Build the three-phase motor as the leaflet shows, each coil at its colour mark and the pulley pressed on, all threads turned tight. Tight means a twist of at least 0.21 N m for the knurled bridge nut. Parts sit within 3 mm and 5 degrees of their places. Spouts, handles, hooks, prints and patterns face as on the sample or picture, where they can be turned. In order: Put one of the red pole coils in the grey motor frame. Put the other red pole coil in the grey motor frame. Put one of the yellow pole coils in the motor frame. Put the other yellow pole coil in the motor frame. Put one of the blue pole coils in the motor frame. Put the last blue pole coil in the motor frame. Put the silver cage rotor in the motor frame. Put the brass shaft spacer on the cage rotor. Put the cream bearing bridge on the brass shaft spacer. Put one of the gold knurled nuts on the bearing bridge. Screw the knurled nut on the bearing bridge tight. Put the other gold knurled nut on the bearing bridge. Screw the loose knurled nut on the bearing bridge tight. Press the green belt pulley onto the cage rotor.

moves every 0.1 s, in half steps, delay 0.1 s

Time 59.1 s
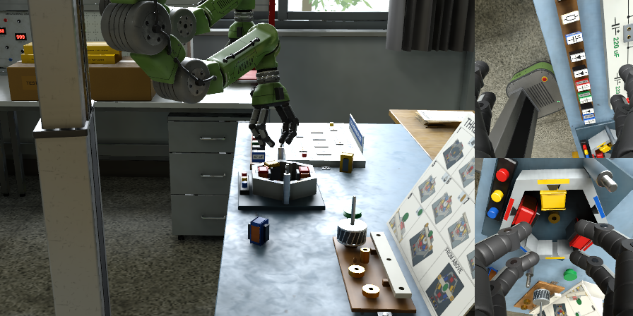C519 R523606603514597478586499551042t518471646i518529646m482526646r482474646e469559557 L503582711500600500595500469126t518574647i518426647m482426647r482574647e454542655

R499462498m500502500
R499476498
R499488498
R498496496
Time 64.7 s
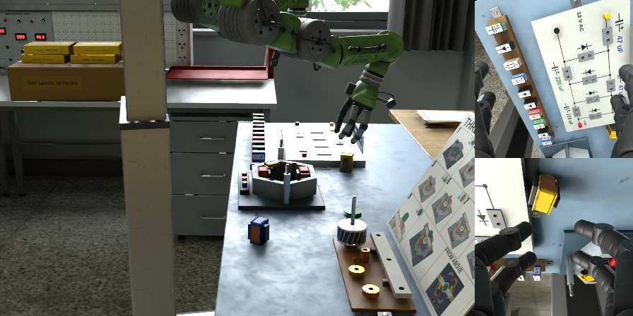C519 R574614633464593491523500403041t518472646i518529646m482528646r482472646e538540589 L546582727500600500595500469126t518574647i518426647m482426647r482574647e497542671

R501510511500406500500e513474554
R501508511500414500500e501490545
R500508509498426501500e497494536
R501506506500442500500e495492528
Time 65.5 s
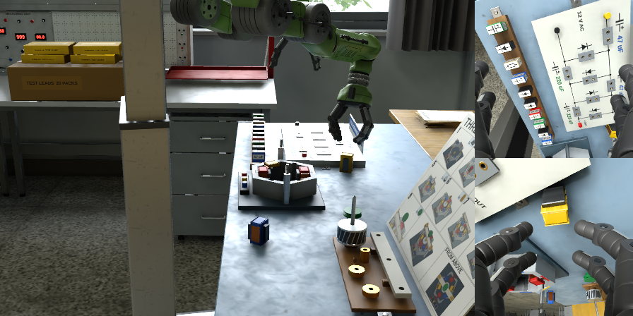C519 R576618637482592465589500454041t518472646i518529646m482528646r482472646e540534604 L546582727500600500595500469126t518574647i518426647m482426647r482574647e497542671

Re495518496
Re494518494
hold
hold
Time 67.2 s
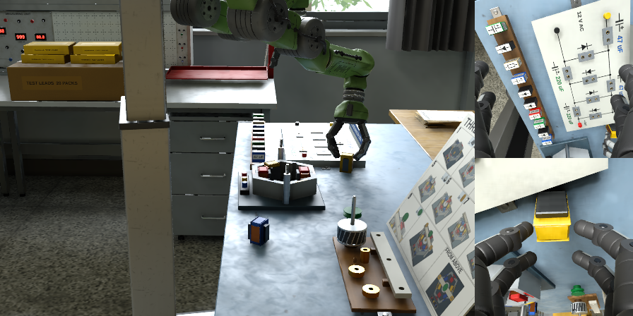C519 R575628631487592463594500467036t518474646i518526646m482526646r482474646e535543599 L546582727500600500595500469126t518574647i518426647m482426647r482574647e497543671

Rt500507498i500489497m500489497r500511497
Rt500515494i500477491m500478491r500522491
Rt500525488i500464482m500467483r500533483
Rt500525488i500463481m500473485r500527485
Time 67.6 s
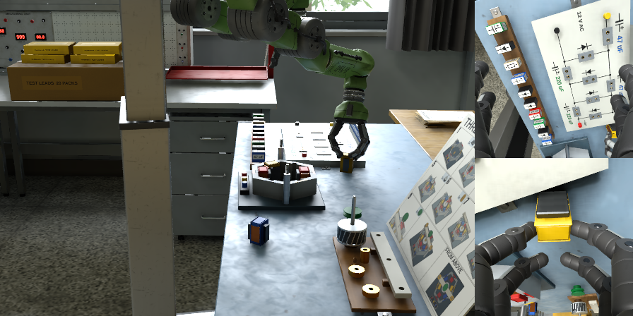C519 R575628631487592463594500467028t518478646i518522646m482506639r482495639e535543599 L546582727500600500595500469126t518574647i518426647m482426647r482574647e497543672

Rt500528488i500461480m500480490r500520490
hold
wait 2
R496476497
R495456496500504500500
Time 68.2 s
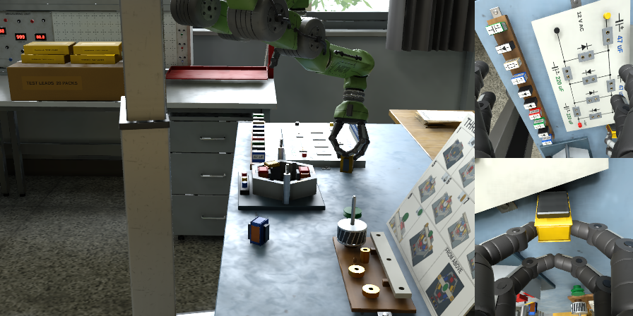C519 R575628631487592463594500467027t518479646i518522646m482505640r482495640e535543599 L546582727500600500595500469126t518574647i518426647m482426647r482574647e497543672

R489448492500524500500
R482450487500548500500
R474456482500570500500
R468464479500586500500
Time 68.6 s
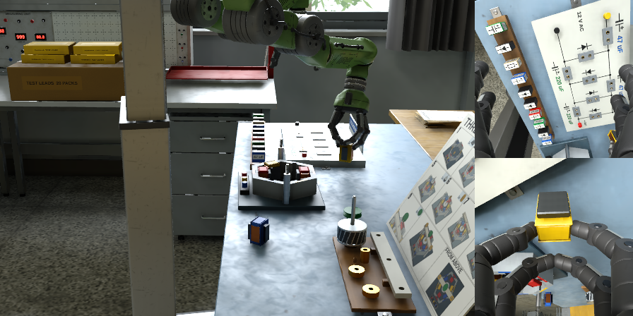C519 R572617630479592468583499444027t518479646i518522646m482505640r482495640e534541593 L546582727500600500595500469126t518574647i518426647m482426647r482574647e497543672

R464472476501592502500
R464478476501594502500
R466482475499594503500
R467486477498592501500
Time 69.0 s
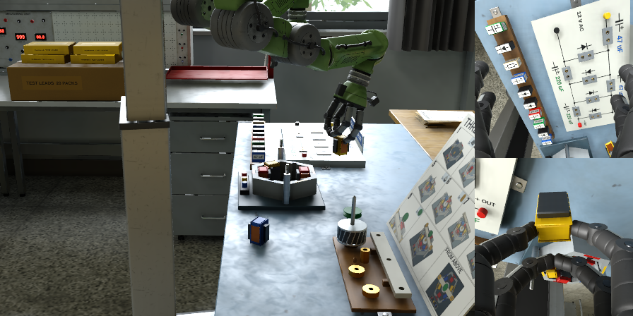C519 R564612626463592490528500404027t518479646i518522646m482505640r482495640e528548580 L546582727500600500595500469126t518574647i518426647m482426647r482574647e497543672

R466488479500592500500
R466488479500592500500
R467490477501592502500
R469490476501592502500
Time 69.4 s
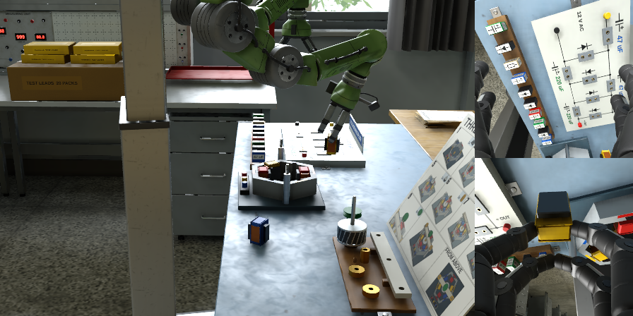C519 R557609622465592516459500409027t518479646i518522646m482505640r482495640e514559566 L546582727500600500595500469126t518574647i518426647m482426647r482574647e497543672

R469490476500594500500
R470490478500594500500
R472490477500592500500
R472490477500592500500
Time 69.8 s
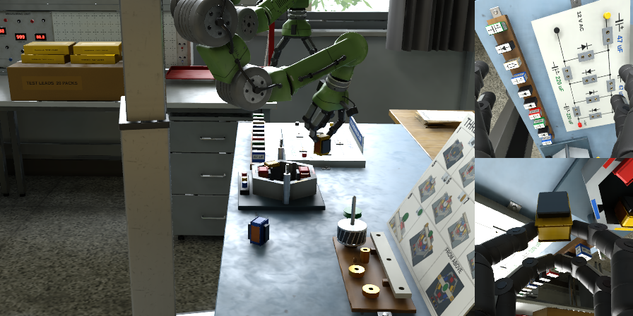C519 R551608618484592535410501457027t518479646i518522646m482505640r482495640e495565554 L546582727500600500595500469126t518574647i518426647m482426647r482574647e497543672

R472492477501594502500
R473492476501594502500
R477494474500594500500
R477494474500594500500
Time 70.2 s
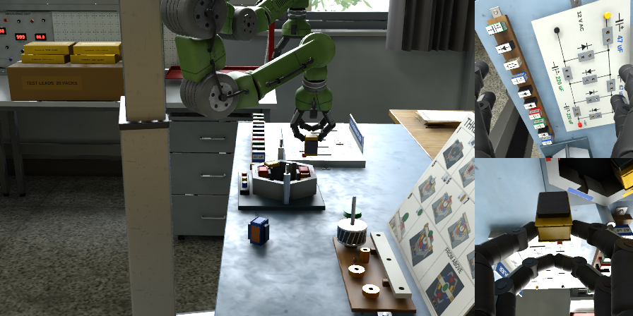C519 R546607613511592537403501526027t518479646i518522646m482505640r482495640e480564540 L546582727500600500595500469126t518574647i518426647m482426647r482574647e497543672

R479494473501594502500
R480494472501594502500
R482496471500594500500
R484496470500594500500
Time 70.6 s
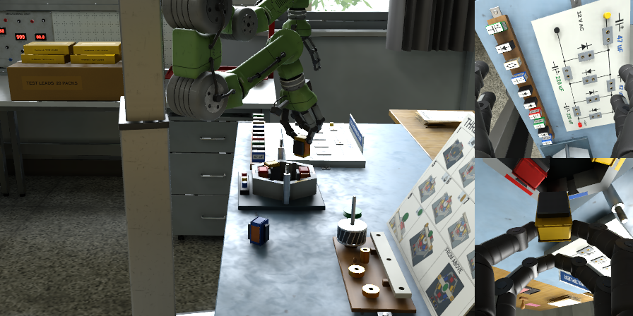C519 R543606606532592522443501582027t518479646i518522646m482505640r482495640e482563529 L546582727500600500595500469126t518574647i518426647m482426647r482574647e497543672

R486498469503594501500
R487498466501594502500
R488498465501594502500
R487500464500594500500
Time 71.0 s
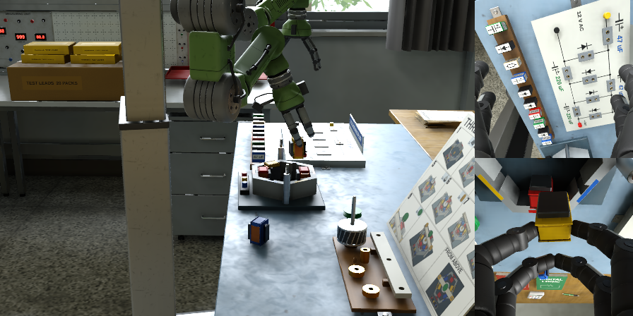C519 R540605598539592497510499600027t518479646i518522646m482505640r482495640e489564531 L546582727500600500595500469126t518574647i518426647m482426647r482574647e497543672

R490502460498594501500
R490502456499592503500
R490504456501582502500
R489510458501566502500
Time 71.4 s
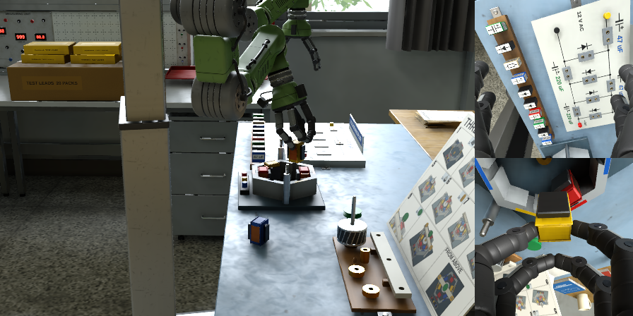C519 R538606589528592473571499571027t518479646i518522646m482505640r482495640e490563537 L546582727500600500595500469126t518574647i518426647m482426647r482574647e497543672

R491518462501542502500e486488496
R492522468500518500500e483494484
R494522480e488502486
R498518492
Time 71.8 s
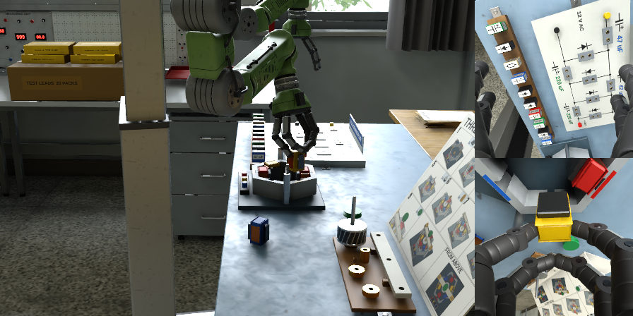C519 R536610581520592466587500550027t518479646i518522646m482505640r482495640e487563535 L546582727500600500595500469126t518574647i518426647m482426647r482574647e497543672

R499508498
hold
hold
hold
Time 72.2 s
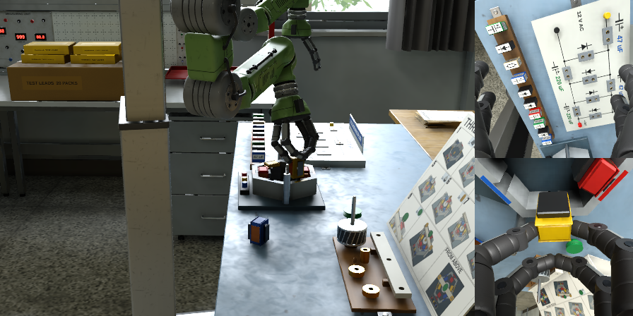C519 R536612581520592466587500550027t518479646i518522646m482505640r482495640e487563535 L546582727500600500595500469126t518574647i518426647m482426647r482574647e497543672

R497498499
R498502501504502503500
R499506503505504504500
R498504501
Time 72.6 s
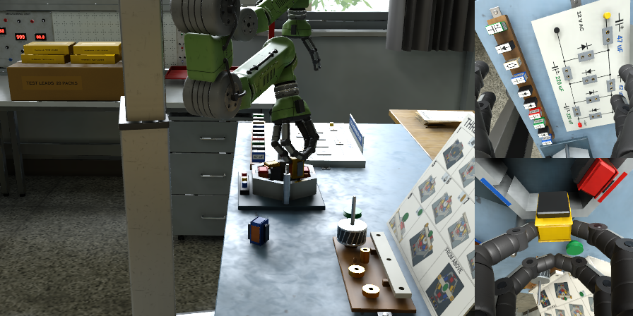C519 R536613581518593468587500549027t518479646i518522646m482505640r482495640e486564536 L546582727500600500595500469126t518574647i518426647m482426647r482574647e497543672

R497504499
R499506498503500501500
R501506497
R500508496
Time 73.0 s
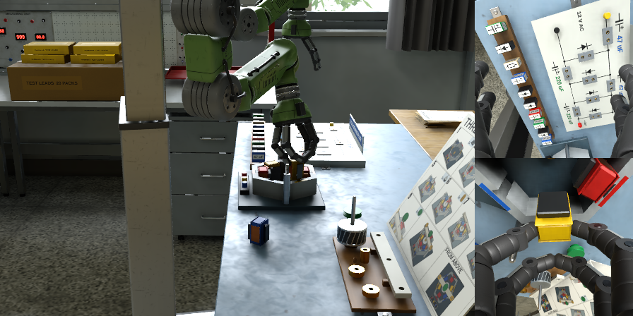C519 R537615581517593468587500549027t518479646i518522646m482505640r482495640e486564535 L546582727500600500595500469126t518574647i518426647m482426647r482574647e497543672

R496510497
R497508499
R497508499
R498510501
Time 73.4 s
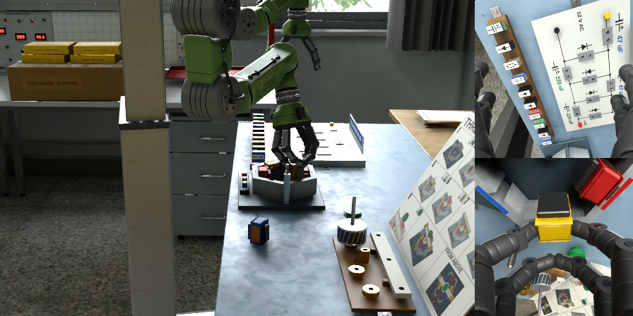C519 R537617581517593468587500549027t518479646i518522646m482505640r482495640e486565535 L546582727500600500595500469126t518574647i518426647m482426647r482574647e497543672

R497510499
R499508498
R499508498
R497510499
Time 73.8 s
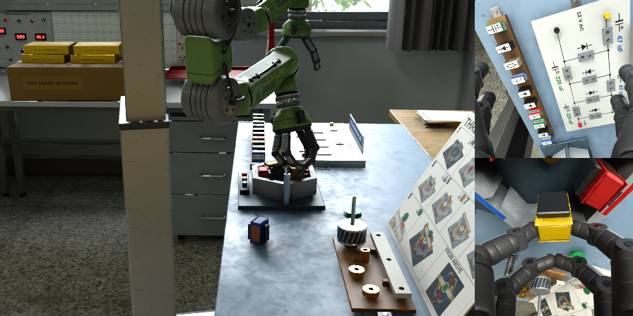C519 R537620581517593468587500549027t518479646i518522646m482505640r482495640e486566535 L546582727500600500595500469126t518574647i518426647m482426647r482574647e497543672

R497508499
R497508499
R497510499
R499510498
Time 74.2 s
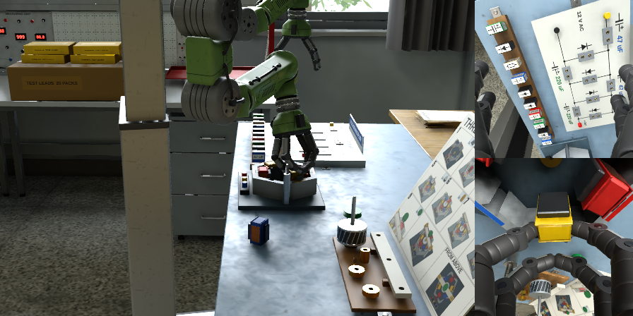C519 R536622581517593468587500549027t518479646i518522646m482505640r482495640e486566535 L546582727500600500595500469126t518574647i518426647m482426647r482574647e497543672

R499508498
R497508499
R497508499
hold
